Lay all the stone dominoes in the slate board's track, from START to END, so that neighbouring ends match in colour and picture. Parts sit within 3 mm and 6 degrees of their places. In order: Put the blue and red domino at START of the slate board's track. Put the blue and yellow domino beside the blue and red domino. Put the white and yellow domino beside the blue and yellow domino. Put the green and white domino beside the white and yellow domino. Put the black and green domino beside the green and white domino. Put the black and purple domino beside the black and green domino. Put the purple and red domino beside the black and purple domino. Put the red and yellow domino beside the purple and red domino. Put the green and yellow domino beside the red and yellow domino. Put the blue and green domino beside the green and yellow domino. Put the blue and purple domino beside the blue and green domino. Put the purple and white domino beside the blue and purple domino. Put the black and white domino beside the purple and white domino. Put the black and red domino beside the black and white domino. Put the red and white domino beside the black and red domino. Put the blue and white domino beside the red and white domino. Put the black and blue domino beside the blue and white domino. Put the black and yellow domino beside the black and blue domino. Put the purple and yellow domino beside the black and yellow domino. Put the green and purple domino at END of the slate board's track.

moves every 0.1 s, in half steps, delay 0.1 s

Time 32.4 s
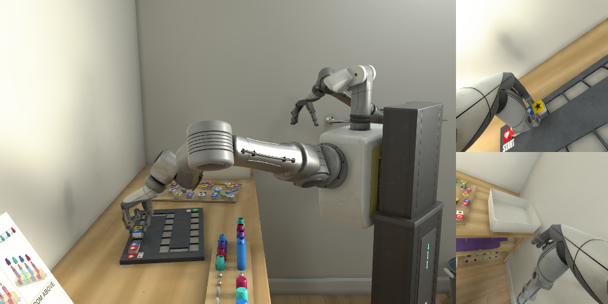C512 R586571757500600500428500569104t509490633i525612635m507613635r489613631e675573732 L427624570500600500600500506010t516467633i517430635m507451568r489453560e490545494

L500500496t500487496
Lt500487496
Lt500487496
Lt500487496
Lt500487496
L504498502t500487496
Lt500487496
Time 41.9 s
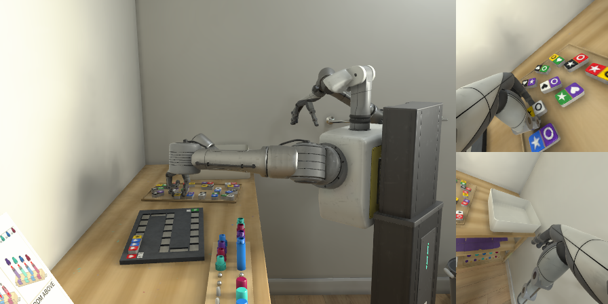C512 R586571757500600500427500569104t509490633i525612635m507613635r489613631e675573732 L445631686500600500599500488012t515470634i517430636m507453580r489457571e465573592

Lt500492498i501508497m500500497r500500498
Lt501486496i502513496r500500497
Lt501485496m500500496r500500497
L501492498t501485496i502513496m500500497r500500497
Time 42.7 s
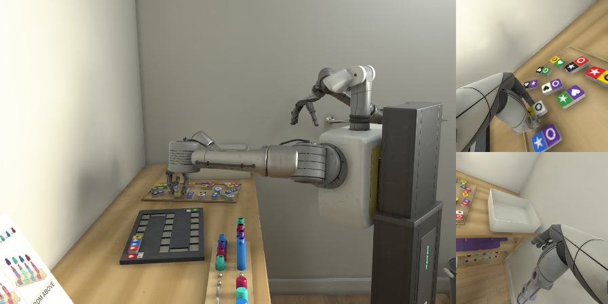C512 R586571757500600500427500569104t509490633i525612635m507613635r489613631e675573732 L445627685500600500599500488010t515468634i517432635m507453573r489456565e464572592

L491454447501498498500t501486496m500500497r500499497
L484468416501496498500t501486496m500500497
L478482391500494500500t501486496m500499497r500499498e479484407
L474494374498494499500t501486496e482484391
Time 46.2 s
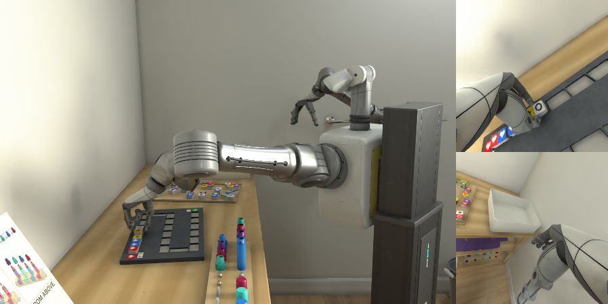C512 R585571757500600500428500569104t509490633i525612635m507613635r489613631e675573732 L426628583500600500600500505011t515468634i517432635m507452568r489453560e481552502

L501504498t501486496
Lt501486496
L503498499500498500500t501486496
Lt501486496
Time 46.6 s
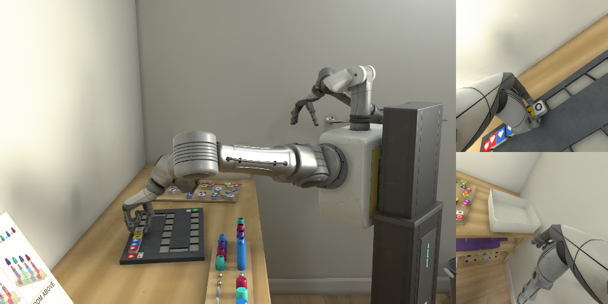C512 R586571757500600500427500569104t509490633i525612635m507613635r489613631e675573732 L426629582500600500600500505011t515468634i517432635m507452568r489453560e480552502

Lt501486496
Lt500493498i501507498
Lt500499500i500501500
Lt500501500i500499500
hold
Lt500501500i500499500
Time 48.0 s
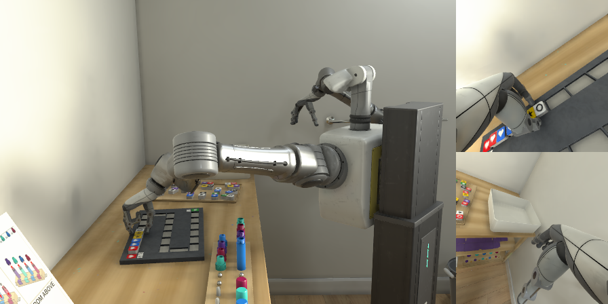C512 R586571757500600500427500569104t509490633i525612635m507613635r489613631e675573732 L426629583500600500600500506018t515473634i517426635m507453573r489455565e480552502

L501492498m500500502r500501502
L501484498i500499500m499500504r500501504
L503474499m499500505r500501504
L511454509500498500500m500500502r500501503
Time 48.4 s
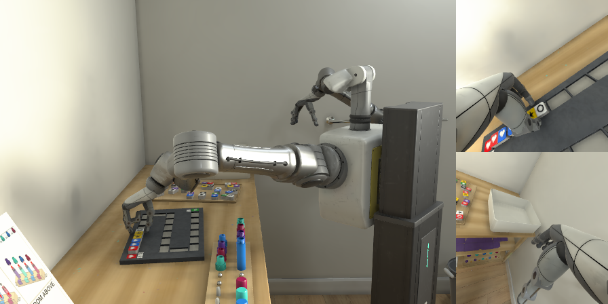C512 R585571757500600500427500569104t509490633i525612635m507613635r489613631e675573732 L426628582500600500600500506018t515473634i517425635m507453576r489456567e481552502

L524430529500492500500i499500500m500500502r500500502
L542424552500482500500m500500502
L560440576500474500500r500500501e451508568
L572464593500470500500e435518602
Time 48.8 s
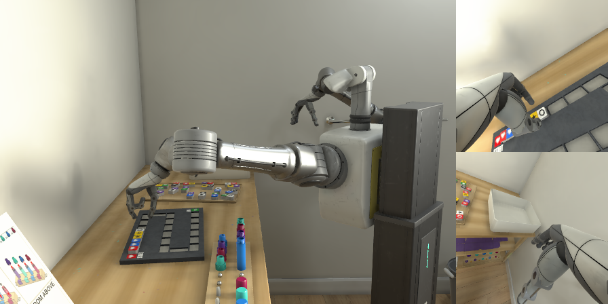C512 R586571757500600500428500569104t509490633i525612635m507613635r489613631e675573732 L430615588500600501599500512019t515473634i516424635m507453579r489456571e479551505

L578482604498466499500e428524628
L584494609498464499500e432522647
L585498612498464499500e447496663
L588498611498462499500e468460670
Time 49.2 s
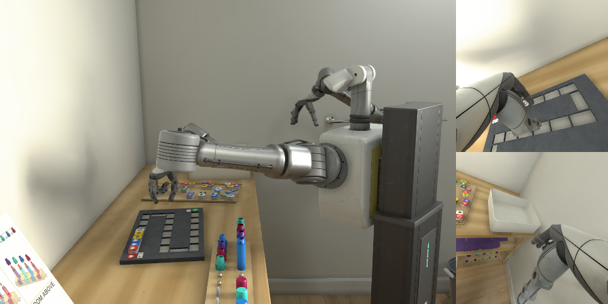C512 R585571757500600500428500569104t509490633i525612635m507613635r489613631e675573732 L445611608500600501594500535019t515474634i516424635m507453580r489457571e466554528

L588496611498462499500e490432674
L587496608500462500500e515418674
L585498607501464498500e538410671
L581496601501466498500e555414662
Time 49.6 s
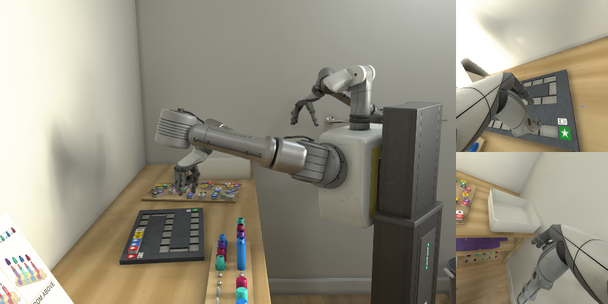C512 R586571757500600500428500569104t509490633i525612635m507613635r489613631e675573732 L463611631500600500581500559019t515474634i516424635m507453580r489457571e463542562

L576496594499468497500e581402654
L572500588499470497500e627376655
L572502593500468500500e663382663
L574504598502466501500e664430655
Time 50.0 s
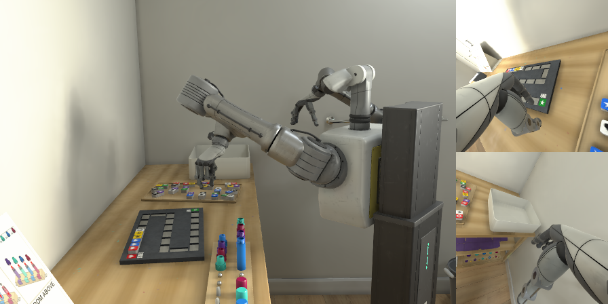C512 R586571757500600500428500569104t509490633i525612635m507613635r489613631e676573732 L479612652501600499565500576019t515474634i516424635m507453580r489457571e481521595

L571520594502468501500e640484637
L561538579503474499500e608522614
L545552556501480498500e578538589
L531556534501486498500e551542565
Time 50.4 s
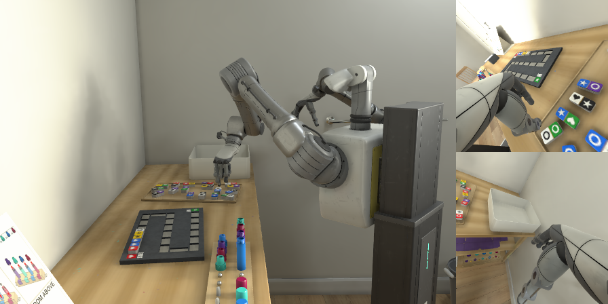C512 R586571758500600500428500569104t509490633i525612635m507613635r489613631e675573732 L493616671500600500546500589019t515474634i516424635m507453580r489457571e510513623

L516538514e526530539
L505514503e509516515
Le498506504
hold
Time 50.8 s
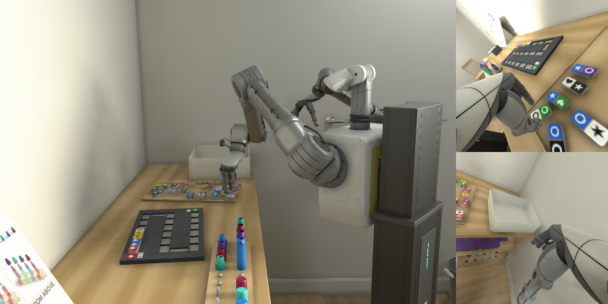C512 R586571757500600500427500569104t509490633i525612635m507613635r489613631e675573732 L497624677500600500540500592019t515474634i516424635m507453580r489457571e517518632

hold
hold
hold
L500498496
hold
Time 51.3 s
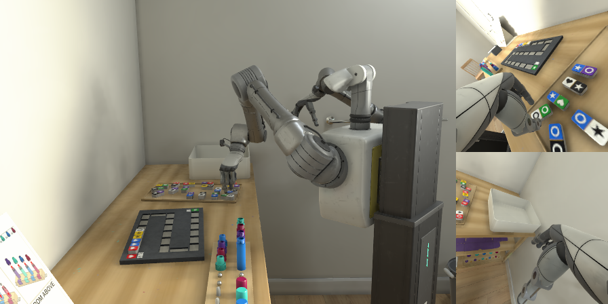C512 R586571757500600500428500569104t509490633i525612635m507613635r489613631e675573732 L497624677500600500540500592019t515474634i516424635m507453580r489457571e517518632

L500498496
hold
hold
L499510497
L497522497
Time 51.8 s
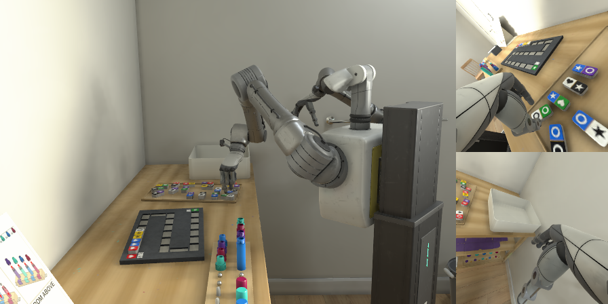C512 R586571757500600500427500569104t509490633i525612635m507613635r489613631e675573732 L497624676500600500540500592019t515474634i516424635m507453580r489457571e517518632

L497528497e504522515
L499526497
L502520496
L502512496
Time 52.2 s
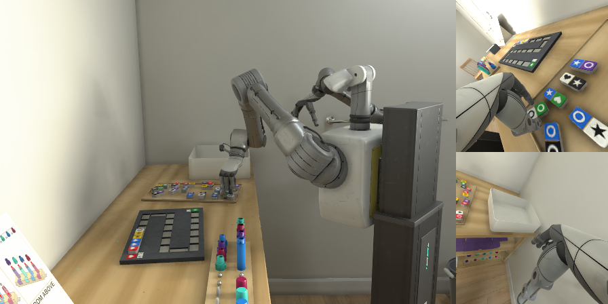C512 R586571757500600500427500569104t509490633i525612635m507613635r489613631e675573732 L496629676500600500540500592019t515474634i516424635m507453580r489457571e518521634

hold
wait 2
Lt500498500i500503500
L499500497t500496500i500505500
Li500505500
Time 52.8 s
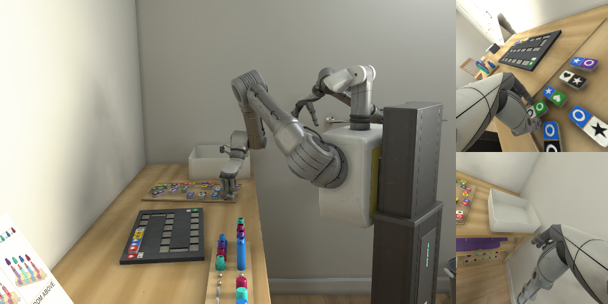C512 R586571757500600500427500569104t509490633i525612635m507613635r489613631e675573732 L496631676500600500540500592018t515473634i516425635m507453580r489457571e517522634

Lt500497501i500505500
Lt500497500i500505500
Lt501496500i501506500
Li500504499
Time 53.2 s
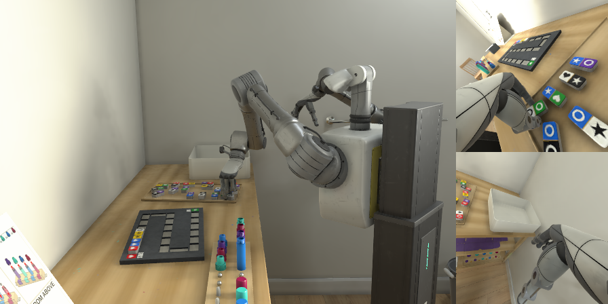C512 R586571757500600500427500569104t509490633i525612635m507613635r489613631e675573732 L496631676500600500540500592012t515470634i516430636m507453580r489457571e517522634

Lt500491498i501509497m500500497r500500498
Lt501485496i502515495r500500497
Lt501484495m500500496r500500497
L501494498t502483495i503516495m500500497r500500497
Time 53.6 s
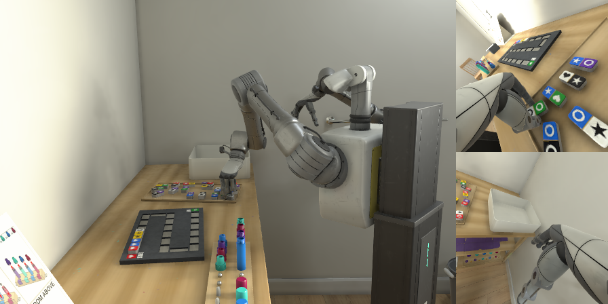C512 R586571757500600500427500569104t509490633i525612635m507613635r489613631e675573732 L496631676500600500540500592010t515469634i516432635m507453578r489457569e517522634

L501486498t502483495m500500497r500500497
L501476498t501484495m500500497r500500497
L500466496t501484495m500500497r500499497
L492460488499506502500t502484495m500500497r500499497
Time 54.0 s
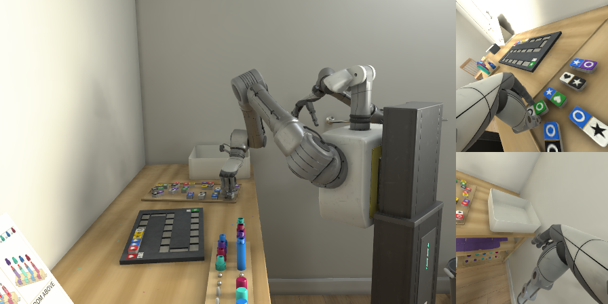C512 R586571757500600500427500569104t509490633i525612635m507613635r489613631e675573732 L496629676500600500540500591010t515468634i517432636m507453574r489457565e517521634

L478456472499516502500t502484496m500500497r500499497e501462474
L458464452500530500500t502484496m500500497e491452458
L441476433500542500500t502484496m500499497r500499498
L430490417500548500500t502483495
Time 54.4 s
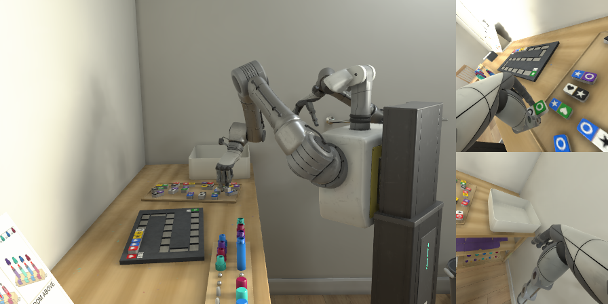C512 R586571757500600500427500569104t509490633i525612635m507613635r489613631e675573732 L492621671500600500550500586010t515468634i517432635m507453570r489455562e517512627

L421496409500552500500t502484495r499498499
L418498405500552500500t502484495e442466412
L419498403500548500500t502484495r500499500e401488384
L419500403502544501500t502484495e371516355
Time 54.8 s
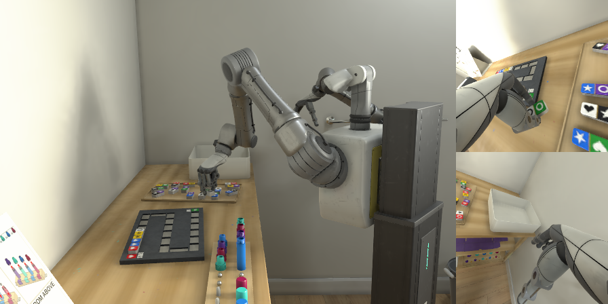C512 R586571757500600500427500569104t509490633i525612635m507613635r489613631e675573732 L476620654500600500578500563010t515468634i517432636m507452568r489453560e508503611

L416500404502542501500t502484496e363544329
L416502404502538501500t502484496e377568318
L418500405501534503500e397584312
L416498404501530503500e422596310
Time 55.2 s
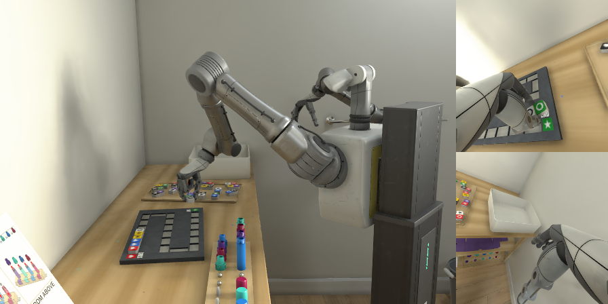C512 R585571757500600500427500569104t509490633i525612635m507613635r489613631e675573732 L459620635501600500593499536010t515468634i517432636m507452568r489453560e482510577

L416498404502526501500e449602318
L415502403502522501500e475600330
L413502403501520503500e496592351
L421506409499516502500e511566384
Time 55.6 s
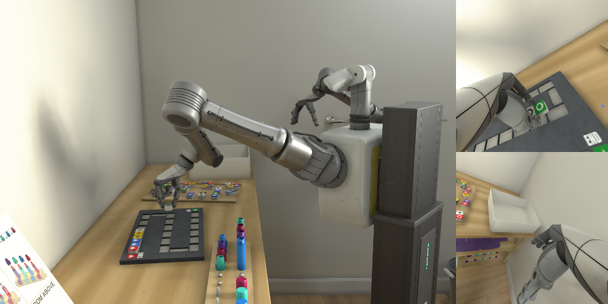C512 R586571757500600500427500569104t509490633i525612635m507613635r489613631e676573732 L442620615501600500598499517010t515468634i517432636m507452568r489453560e471529539

L433512421500512500500e518538418
L448520441502508501500e514522449
L463524456
L479520475
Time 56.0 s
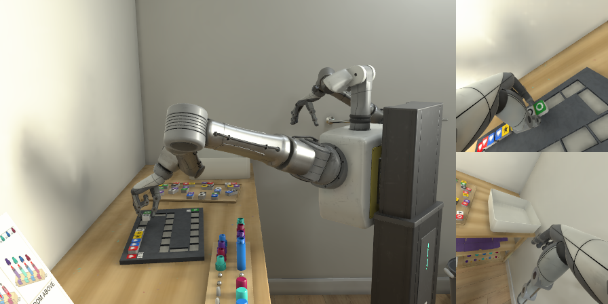C512 R586571757500600500427500569104t509490633i525612635m507613635r489613631e675573732 L428623599501600500600499508010t515468634i517432636m507452568r489453560e474539519

L492510490
L499502497
hold
hold
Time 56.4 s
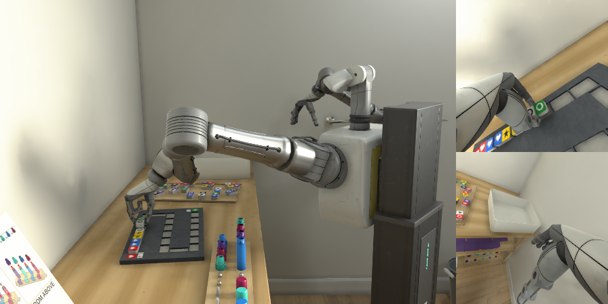C512 R585571757500600500427500569104t509490633i525612635m507613635r489613631e675573732 L425626596500600500600500508010t515468634i517432636m507452568r489453560e475541517

hold
L503496499500502500500
L504496502
hold
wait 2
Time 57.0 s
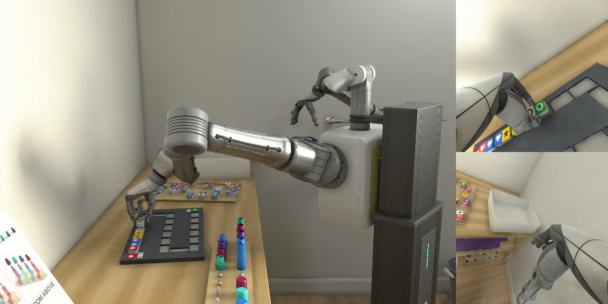C512 R586571757500600500427500569104t509490633i525612635m507613635r489613631e675573732 L425625596500600500600500507010t515468634i517432636m507452568r489453560e475541517

L500500500500494500500
L500502500500492500500
L500506500500494500500
L501508498
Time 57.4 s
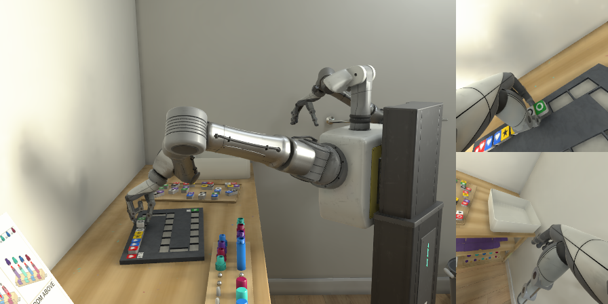C512 R586571757500600500428500569104t509490633i525612635m507613635r489613631e675573732 L425626596500600500599500510010t515468634i517432636m507452568r489453560e474540518

L502510496
L501510498
L501508498
L501506498
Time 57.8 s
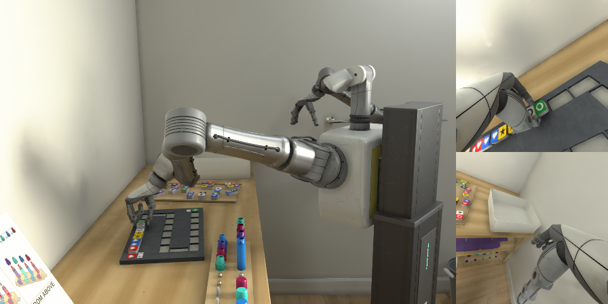C512 R586571757500600500427500569104t509490633i525612635m507613635r489613631e675573732 L425628596500600500599500511010t515468634i517432636m507452568r489453560e473541519

hold
hold
Lt503487497i501512497
L503498499t501496499i500504499
Lt500501500i500499500
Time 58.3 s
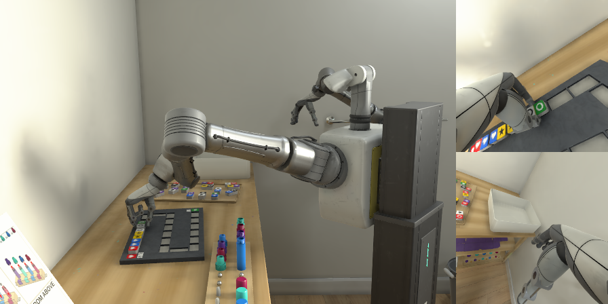C512 R586571757500600500428500569104t509490633i525612635m507613635r489613631e675573732 L425629596500600500599500511010t515468634i517432636m507452568r489453560e473541519

L501496498
L500494500i500499500
L500488500t500501500
L501480498t499503500i500498500
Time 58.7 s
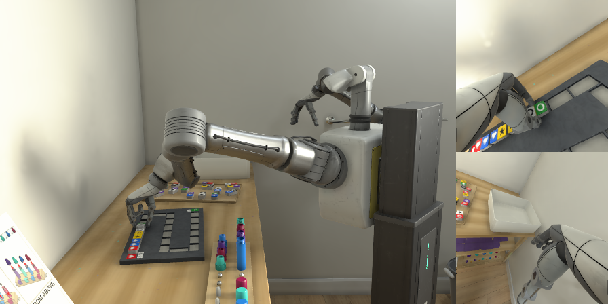C512 R586571757500600500427500569104t509490633i525612635m507613635r489613631e675573732 L425629596500600500599500511013t515470635i517430636m507452568r489453560e473541519

L496470494500504500500t499505500i500495500m500501504r500501503
L469466472500528500500m500501506r500503507
L442466449500552500500t500502500m500500506r500503507
L452478456501542503500i499499500m500500507r500501506
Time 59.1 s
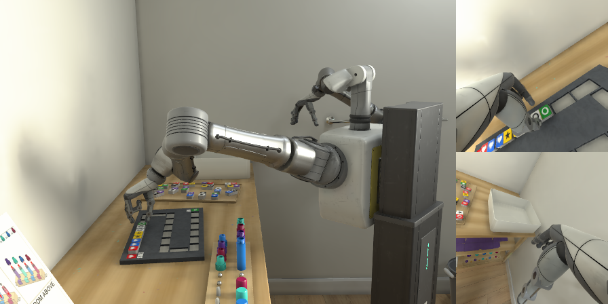C512 R586571757500600500427500569104t509490633i525612635m507613635r489613631e675573732 L422624595500600500600500503019t514474635i517425636m507453572r489455564e476541515

L479490479501518503500m500500506r500500504
Lm500501504r500500503
L502498501m500500502
hold
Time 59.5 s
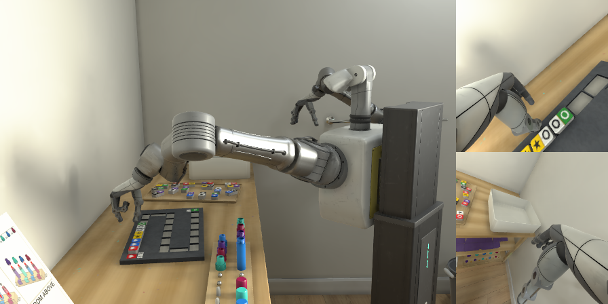C512 R586571757500600500428500569104t509490633i525612635m507613635r489613631e675573732 L416621589500600500599500484020t514475635i516424636m507453579r489456570e479542508

hold
L502498496
hold
hold
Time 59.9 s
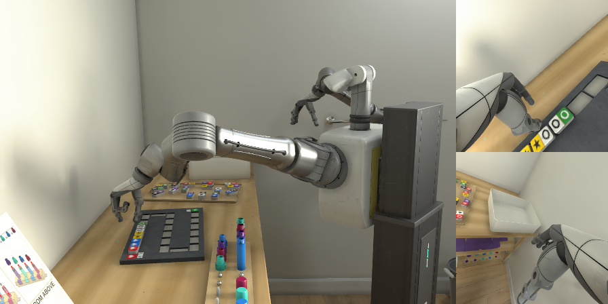C512 R586571757500600500427500569104t509490633i525612635m507613635r489613631e675573732 L416621589499600500599501485020t514475635i516424636m507453580r489456571e480542508

hold
B501499496
B504495486
L503498499 B507489471
B511483456
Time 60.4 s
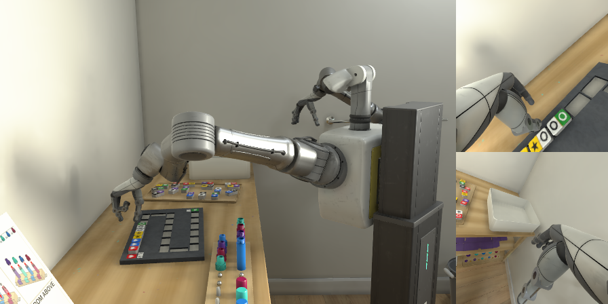C512 R588571758500600500429500570104t509490633i525612635m507613635r489613631e678573732 L416621592500600500599500483020t514475635i516424636m507453580r489456571e479542511

B514479444
B517475434
B517472427
B518471424
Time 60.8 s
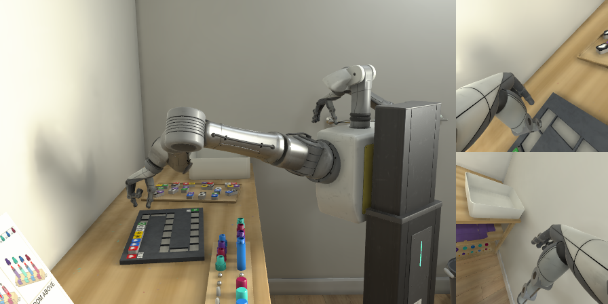C512 R616571770500600500440500580104t509490633i525612635m507613635r489613631e701573730 L421621632500600500595500468020t514475635i516424636m507453580r489456571e471542541

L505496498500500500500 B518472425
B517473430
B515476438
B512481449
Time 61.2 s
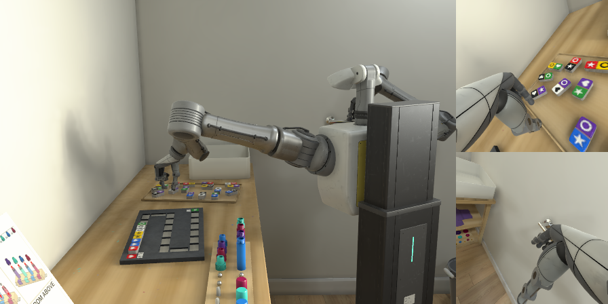C512 R659571778500600500458500591104t509490633i525612635m507613635r489613631e733573721 L439621685500600500586500449020t514475635i516424636m507453580r489456571e468542586

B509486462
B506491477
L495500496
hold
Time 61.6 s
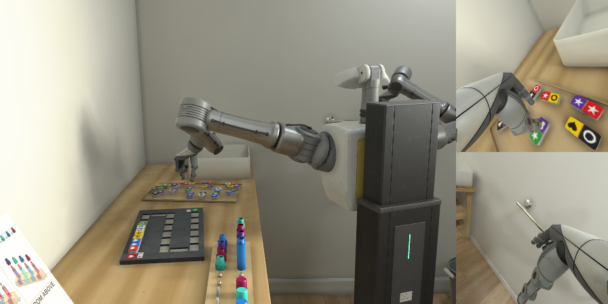C512 R683571778500600500469500595104t509490633i525612635m507613635r489613631e749573713 L454621711500600500580500439020t514475635i516424636m507453580r489456571e470542610

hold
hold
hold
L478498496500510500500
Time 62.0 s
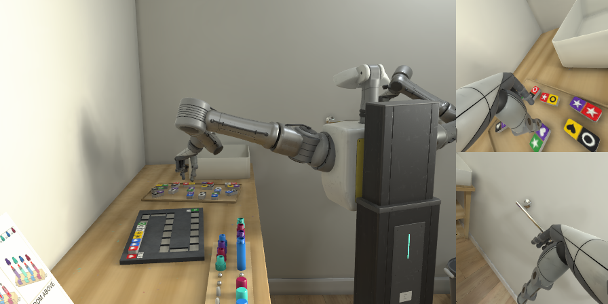C512 R682571778500600500469500595104t509490633i525612635m507613635r489613631e750573713 L453621712500600500579500439020t514475635i516424636m507453580r489456571e470542610

L448498489500522500500
L416500481500536500500
L397500479500546500500
L395504480500546500500
